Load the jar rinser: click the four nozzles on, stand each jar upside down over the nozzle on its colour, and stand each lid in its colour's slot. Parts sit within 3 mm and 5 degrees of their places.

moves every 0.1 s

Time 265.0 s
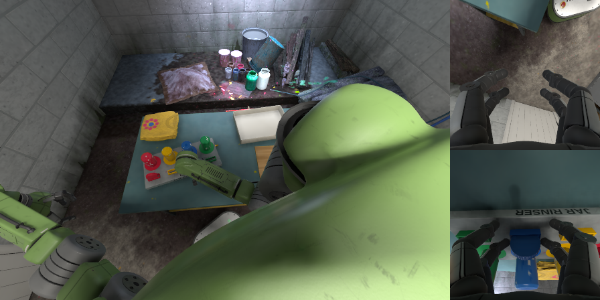C560 R456686329489594532406500467082t519450647i518549647m482537646r482463646e531619273 L341659272501600502539501408057t519536647i518463647m482463647r482536647e409609236 E463560

Rm500512501r500488501
Rm500511501r500490501
Rr500493500
hold
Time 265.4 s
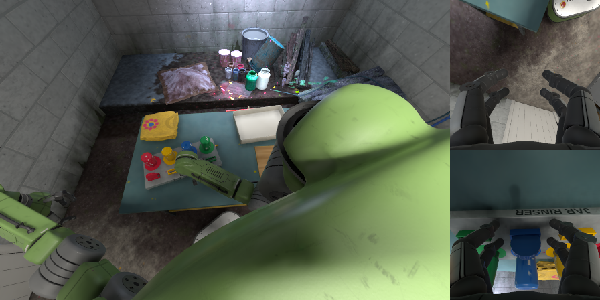C560 R456686329489594532406500467083t519450647i518549647m482549647r482452647e531619273 L341659272501600502539501408057t519536647i518463647m482463647r482536647e409609236 E463560

R501495499
R502479498497499499500r500499500
R504465499494499497500e493490504
R509461506488498493500e483491510
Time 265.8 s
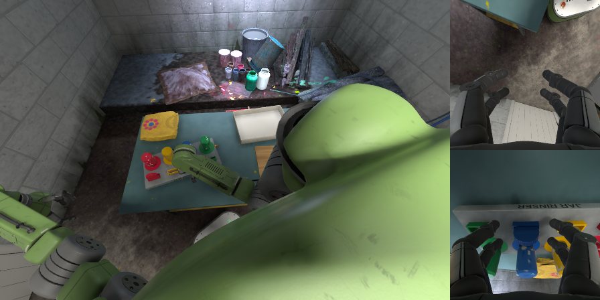C560 R457677328491596527406501466083t519450647i518549647m482549647r482450647e531617274 L341660272501600502539501408057t519536647i518463647m482463647r482536647e409609236 E463560

R515465513484497491500e476493517
R525475517482497489500e477496520 Le499499500
R534487518483497488500e481495521
R542498518483497488500e486493520
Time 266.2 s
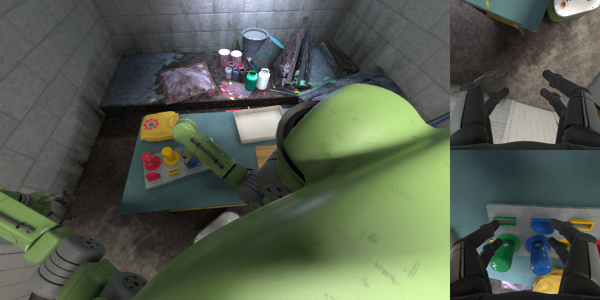C560 R468669335505600503408506461083t519450647i518549647m482549647r482450647e523615280 L341660272501600502539501408057t519536647i518463647m482463647r482536647e409609236 E463560

R548505517483497488500e491492520
R552510513484497489500 Le498503501
R555514510485498489500
R556515506486498490500
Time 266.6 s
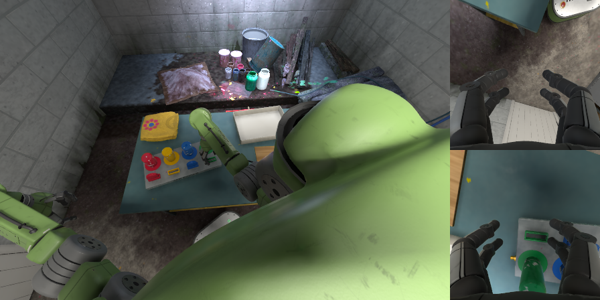C560 R489674339520596481411510456083t519450647i518549647m482549647r482450647e521614287 L341661272501600502539501408057t519536647i518463647m482463647r482536647e409611236 E463560

R556515503487498492500
R557515499488498493500
R557514497489498493500
R557513495490497493500
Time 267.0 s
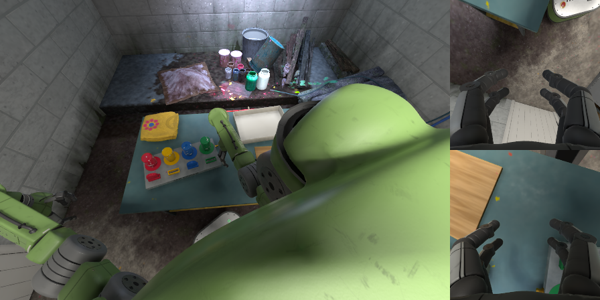C560 R510679339528590467413510452083t519450647i518549647m482549647r482450647e524614289 L341661272501600502539501408057t519536647i518463647m482463647r482536647e409610236 E463560

R557511494490498493500e507501504 Le499501501
R558509493489498493500e507501506
R558507493488498493500e507500509
R558505492488498493500e507498510 Le499501501
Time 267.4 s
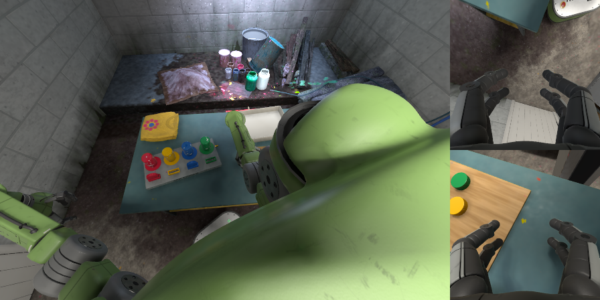C560 R536683335538579452415509448083t519450647i518549647m482549647r482450647e527615291 L341661272501600502539501408057t519536647i518463647m482463647r482536647e409611236 E463560

R558503492488498493500e508495513 Le499502501
R558502491488498493500e509498514
R558501491488498493500
R559500491487499493500 Le500496500
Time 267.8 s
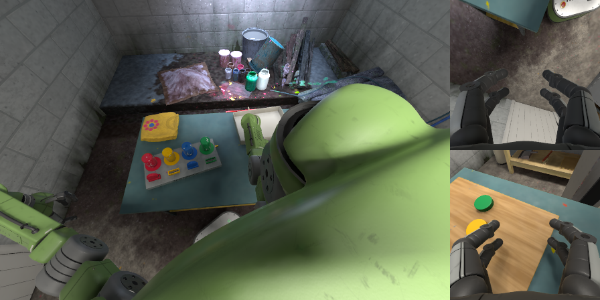C560 R560684331544566439416506445083t519450647i518549647m482549647r482450647e530615297 L341661272500600502539501408057t519536647i518463647m482463647r482536647e409612236 E463560

R559500491487499493500e513511516
R558499491487498493500e514509516
R558499491487498493500
R558499491487498492500
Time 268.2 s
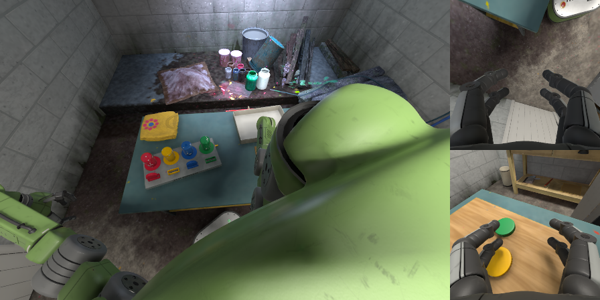C560 R584682327550549428417502444083t519450647i518549647m482549647r482450647e537618303 L341660272501600502539501408057t519536647i518463647m482463647r482536647e409610236 E463560

R554500491487498493500
R545502492489498494500
R534503494492498496500
R518502497
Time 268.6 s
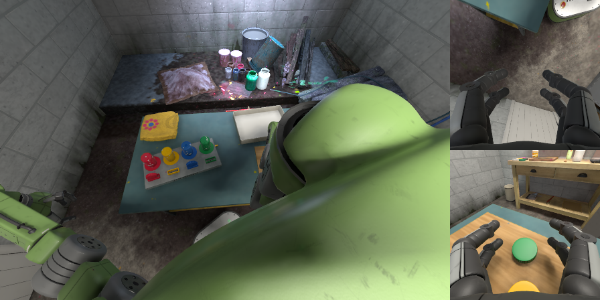C560 R601682324553534422418499443083t519450647i518549647m482549647r482450647e543622309 L341660272500600502539501408057t519536647i518463647m482463647r482536647e408610236 E463560

hold
R500499500501499499500
hold
R500502499t500504500i500497500m500498500r500503500
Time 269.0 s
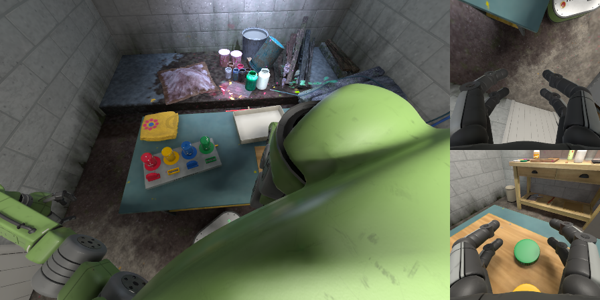C560 R601682324554534423418500443083t519450647i518549647m482549647r482450647e544623310 L341660272501600502539501408057t519536647i518463647m482463647r482536647e409610236 E463560

R498511499t500510500i500491500m500492500r500509500
R498517499t500512500i500489500m500490500r500512500
R498518499i500489500m500489500r500512500
R500514499t500508500i500488500m500489500r500512500
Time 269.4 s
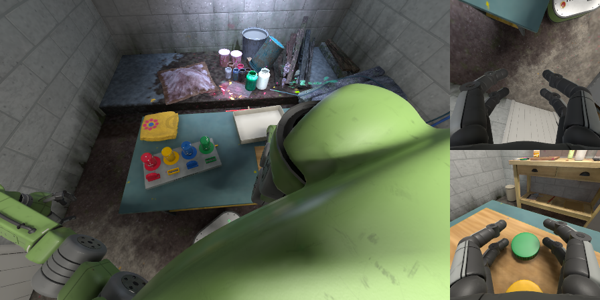C560 R600689324554534423418500442058t519463647i518537647m482538647r482463647e544624312 L341660272500600502539501408057t519536647i518463647m482463647r482536647e408610236 E463560

R500509499t500504500i500495500m500494500r500505500
Rt500505500i500495500m500495500r500505500
Rt500503499i500495499m500494499r500505499
Rt500509497i500485496m500484496r500515496
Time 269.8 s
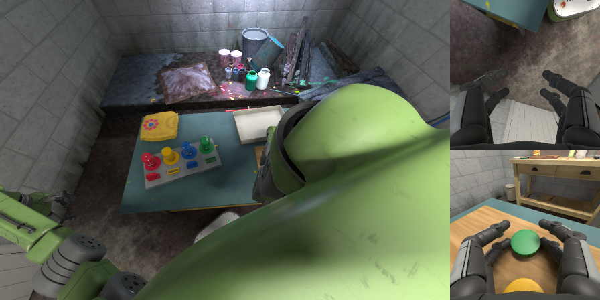C560 R600690324554534423418500442045t519469646i518529646m482534647r482467647e545624313 L341660272500600502539501408057t519536647i518463647m482463647r482536647e409610236 E463560

Rt500515496i500478493m500476493r500524493
Rt500511497i500484495m500478494r500522494
Rt500494502i500511503m500497500r500502500
hold
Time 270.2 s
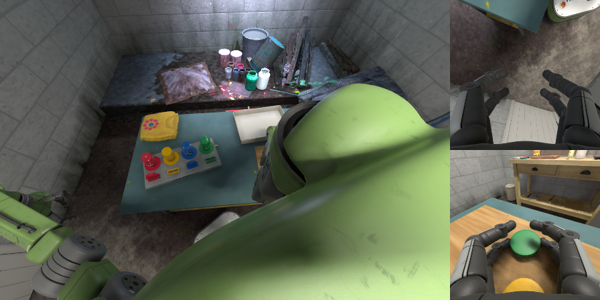C560 R600690324554534423418500442029t519475645i518520644m482533647r482467647e545624313 L341660272500600502539501408057t519536647i518463647m482463647r482536647e408610236 E463560

Rm500496500
R500500498t500497501r500504500
Rm500494499r500505500
Rr500506500
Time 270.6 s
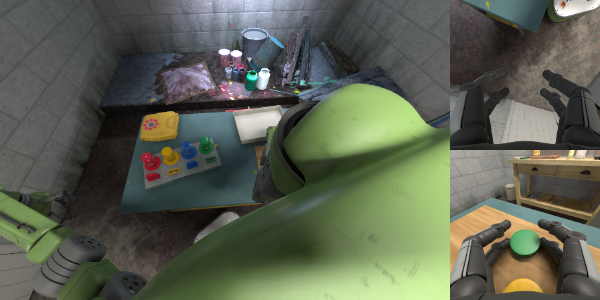C560 R600690324554534423418500442044t519470646i518530646m482533647r482467647e545624313 L341660272500600502539501408057t519536647i518463647m482463647r482536647e409610236 E463560

Rm500494499
R500499499m500493499r500507499
R492494499502500500500r500508499
R482486500505500501500m500492499
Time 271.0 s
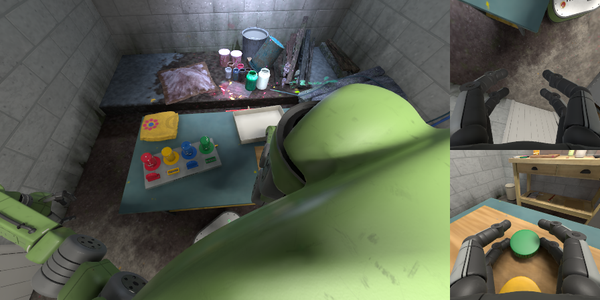C560 R598689324554536424418501442044t519470646i518530646m482533647r482467647e544624311 L341660272500600502539501408057t519536647i518463647m482463647r482536647e408610236 E463560

R468481501509501503500r500509498
R455480501512501504500m500491499
R447484503513501504500r500510498
R445489506514502505500m500490499
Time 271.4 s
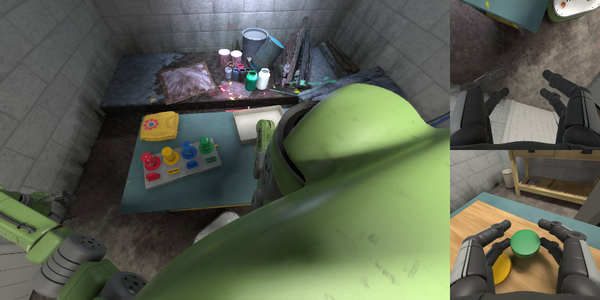C560 R579682326552551432418507443044t519470646i518530646m482533647r482468647e536619301 L341660272500600502539501408057t519536647i518463647m482463647r482536647e409611236 E463560

R445494509514502505500r500510498
R446497511514502506500m500489498r500511498
R445499511513502506500
R445499511513502506500m500488498
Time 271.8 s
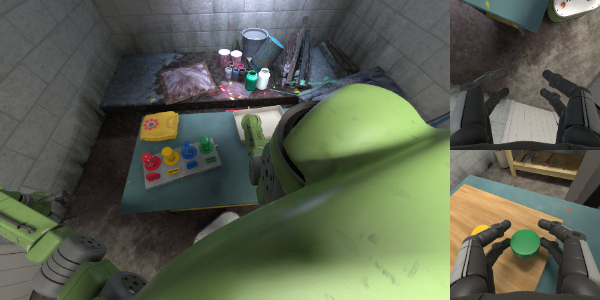C560 R557682331547567443417512446044t519470646i518530646m482533647r482468647e530612295 L341660272500600502539501408057t519536647i518463647m482463647r482536647e409610236 E463560

R445499511513502506500r500512498e490494493 Le499499500
R445499512513502506500m500488497e491498493
R445498511513502506500m500487497r500513497
R445496511513502506500
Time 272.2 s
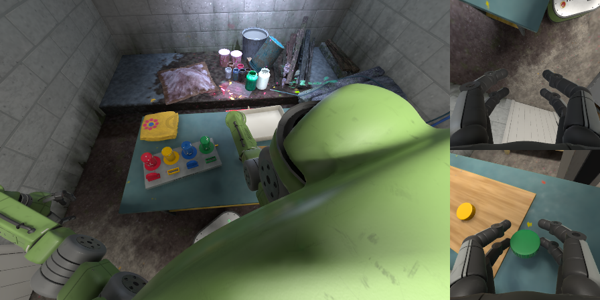C560 R537681336541579454415515449044t519470646i518530646m482532647r482468647e527609292 L341659272500600502539501408057t519536647i518463647m482463647r482536647e409610236 E463560

R445493510513502506500m500487497r500514497
R445491509512503506500m500486497
R445490507512503507500
R445490507512502507500r500515497
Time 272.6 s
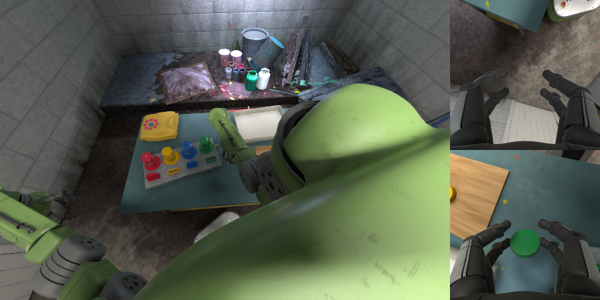C560 R511678340533589470412517455044t519470646i518530646m482532647r482468647e523607291 L341659272500600502539501408057t519536647i518463647m482463647r482536647e409610236 E463560

R445492506513502508500m500485496
R445493506514503509500
R450495503514503511500m500484496r500516496
R457497499514503512500
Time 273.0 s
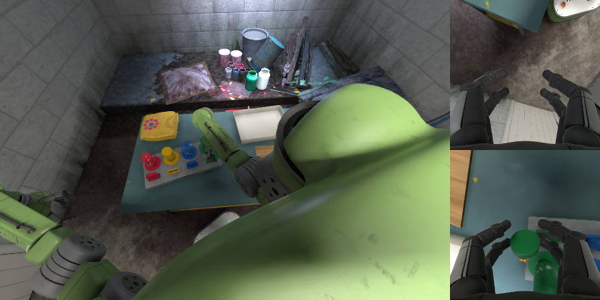C560 R489675342521597487409514461044t519470646i518530646m482532647r482468647e521607288 L341660272501600502539501408057t519536647i518463647m482463647r482536647e409610236 E463560

R468501494514503514500r500517496
R479502491514503515500
R488504490513502514500m500483496r500518496
R493506491510502512500
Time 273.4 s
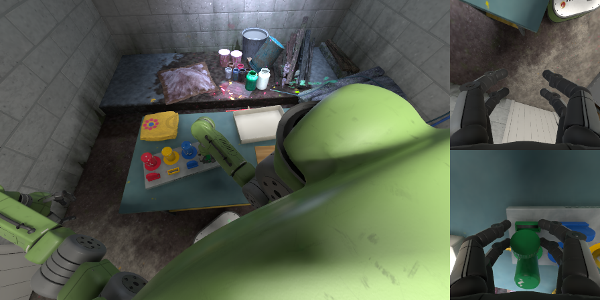C560 R480677340502600505406504466044t519470646i518530646m482532647r482468647e527610278 L341659272501600502539501408057t519536647i518463647m482463647r482536647e409610236 E463560

R497506494506501508500
Rm500482495r500519495
hold
hold
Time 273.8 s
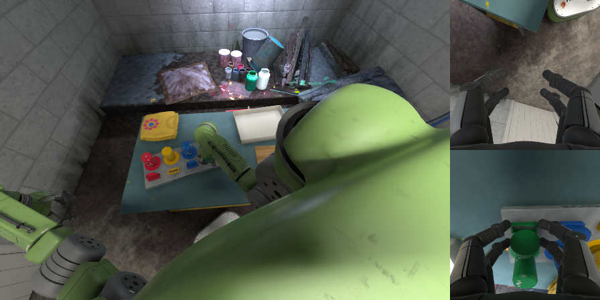C560 R479678339497600509406500467044t519470646i518530646m482532646r482468647e530612274 L341660272501600502539501408057t519536647i518463647m482463647r482536647e409610236 E463560

Rm500481496r500520495
hold
R502499499
R502499499m500480495r500521495
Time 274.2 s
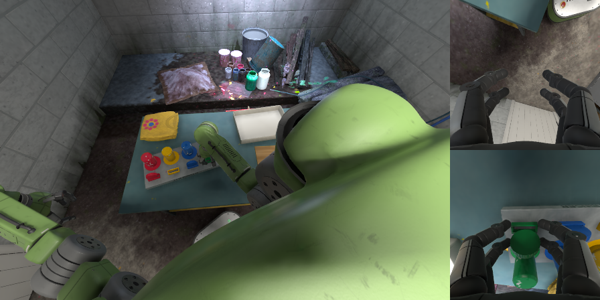C560 R479678339497600509406500467044t519470646i518530646m482532647r482468647e530612274 L341659272501600502539501408057t519536647i518463647m482463647r482536647e409610236 E463560

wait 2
Rm500479495r500522494
R502503499
R502505499
R502506499m500478495
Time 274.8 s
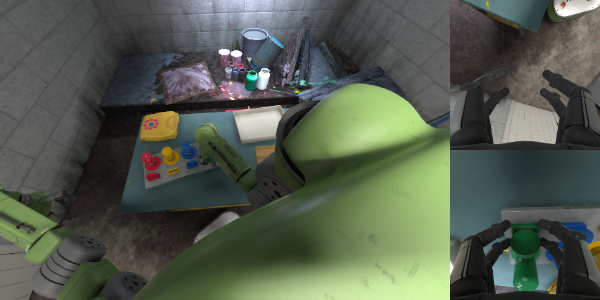C560 R480679339497600509406500467044t519470646i518530646m482532647r482468647e531612274 L341659272501600502539501408057t519536647i518463647m482463647r482536647e409610236 E463560

R502505500r500523494
R502505500e499507501 Le499499500
R500503502m500477494e498508502 Le499498500
R500502502502501501500e500508500 Le500498500
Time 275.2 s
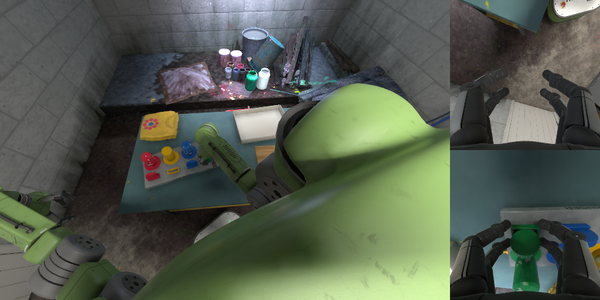C560 R480680339497600509406500467044t519470646i518530646m482532647r482468647e530614274 L341659272501600502539501408057t519536647i518463647m482463647r482536647e409609236 E463560

R501503500505501502500r500524493
R502505496508500503500m500476494
R503505495510499503500
R502505495510500503500
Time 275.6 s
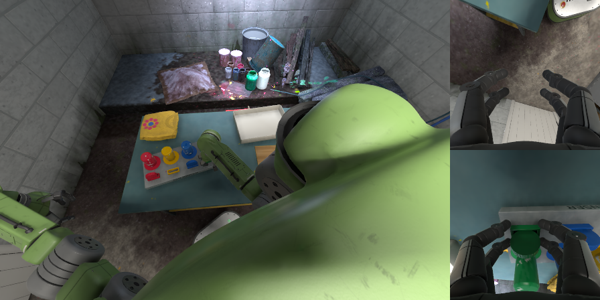C560 R480682339494598518406501467044t519470646i518530646m482532647r482468647e534615269 L341658272501600502539501408057t519536647i518463647m482463647r482536647e409608236 E463560

R502505496508500503500m500475493r500525493
R502505497507500503500
R502506498506500503500
R502506497506500502500m500474493
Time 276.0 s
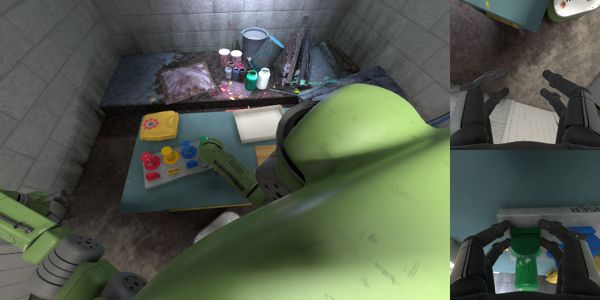C560 R480684338490595529406500467044t519470646i518530646m482532647r482468647e539617265 L341659272501600502539501408057t519536647i518463647m482463647r482536647e409608236 E463560

R501504498506500502500r500526492
hold
R501502499m500474492
hold
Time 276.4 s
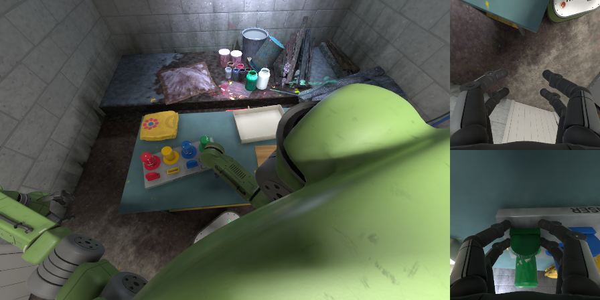C560 R480684338489594534406500467044t519470646i518530646m482532647r482468647e541617263 L341658272501600502539501408057t519536647i518463647m482463647r482536647e409608237 E463560

Rm500473492r500527492
Rt500495500i500506500m500478494r500522494
R502501499t500490500i500511500m500485495r500516495
Rt500485500i500516500m500492497r500508497
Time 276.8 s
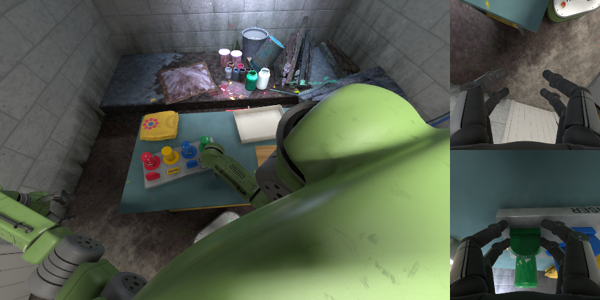C560 R480684338489594534406500467054t519465647i518535646m482532646r482468646e542617263 L341659272501600502539501408057t519536647i518463647m482463647r482536647e409608236 E463560

Rt500485500i500515500m500498499r500502499e499503500
R501500500m500501500r500499500
Rt500496500m500504501r500496501
Rm500507501r500493501
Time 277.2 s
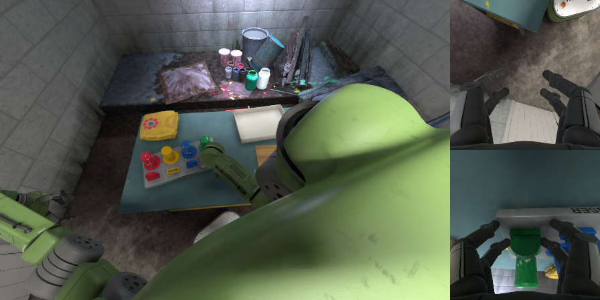C560 R480684338489594533406501467083t519450647i518549646m482535646r482465646e542617263 L341658272501600502539501408057t519536647i518463647m482463647r482536647e409608236 E463560

Rm500510501r500490501
Rm500512500r500488500
Rm500510500r500490500
hold
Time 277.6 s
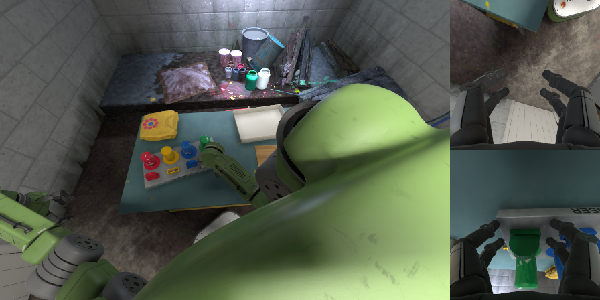C560 R480684338489594533406501467083t519450647i518549646m482548647r482452647e542617263 L341658272501600502539501408057t519536647i518463647m482463647r482536647e409608236 E463560

hold
R500500500
hold
hold
hold
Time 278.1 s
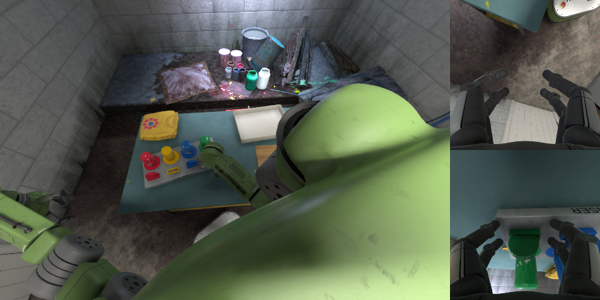C560 R480684338489594533406501467083t519450647i518549646m482549647r482451647e542617263 L341658272501600502539501408057t519536647i518463647m482463647r482536647e409608236 E463560

R501486500498499498500 Le500495500
R501473502496497496500e491498508 Le500494500
R496468511492494493500e478502521
R494473519488491490500e465501535
